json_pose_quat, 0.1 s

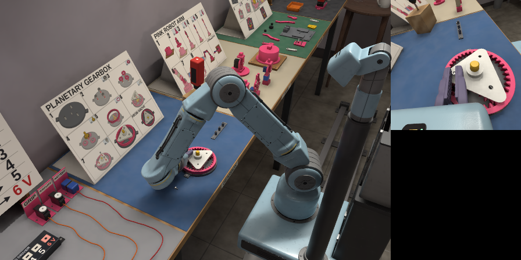R 426 114 41, 2 -95 -32, -100 -2 -1, 8. Base. Camera -79 922 900, 40 -67 -62, -87 -50 -1
{"arm": {"position": [0.426, 0.114, 0.041], "rotation": [0.405, 0.579, -0.572, 0.417], "gripper": 0.008}, "base": [0.000, 0.000, 0.000]}

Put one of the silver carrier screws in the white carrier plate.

{"arm": {"position": [0.427, 0.114, 0.041], "rotation": [0.406, 0.578, -0.572, 0.418], "gripper": 0.023}}
